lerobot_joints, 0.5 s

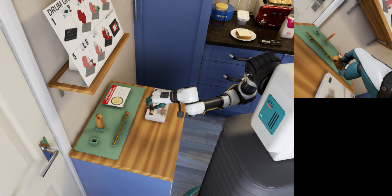R joints -23 27 126 -23 -58 40, 377 -386 130, 30 -35 -89, 88 -25 40, 9, tips 15 35 124, 24 59 125, 6 59 125, -10 43 56, -22 42 51. Torso joints 446. Base. Camera 540 404 979, -12 -70 -70, -99 17 0
{"j1.pos": -23.0, "j2.pos": 26.9, "j3.pos": 126.5, "j4.pos": -22.5, "j5.pos": -57.5, "j6.pos": 40.0, "grip.pos": 10, "thumb_x.pos": 15.3, "thumb_y.pos": 34.6, "thumb_z.pos": 124.4, "index_x.pos": 24.1, "index_y.pos": 59.1, "index_z.pos": 125.2, "middle_x.pos": 6.1, "middle_y.pos": 59.0, "middle_z.pos": 125.4, "ring_x.pos": -9.8, "ring_y.pos": 43.1, "ring_z.pos": 56.0, "little_x.pos": -21.7, "little_y.pos": 42.0, "little_z.pos": 50.6, "t1.pos": 445.9, "forward.pos": 0.0, "left.pos": 0.0, "turn_left.pos": 0.0}

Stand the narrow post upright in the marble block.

{"j1.pos": -23.3, "j2.pos": 23.6, "j3.pos": 122.0, "j4.pos": -34.3, "j5.pos": -61.9, "j6.pos": 87.3, "grip.pos": 0, "thumb_x.pos": 17.0, "thumb_y.pos": 47.5, "thumb_z.pos": 120.4, "index_x.pos": 22.5, "index_y.pos": 52.7, "index_z.pos": 123.3, "middle_x.pos": 5.7, "middle_y.pos": 52.4, "middle_z.pos": 122.6, "ring_x.pos": -10.0, "ring_y.pos": 42.6, "ring_z.pos": 55.8, "little_x.pos": -21.4, "little_y.pos": 42.1, "little_z.pos": 50.5, "t1.pos": 445.9, "forward.pos": -0.1, "left.pos": -0.2, "turn_left.pos": 0.0}
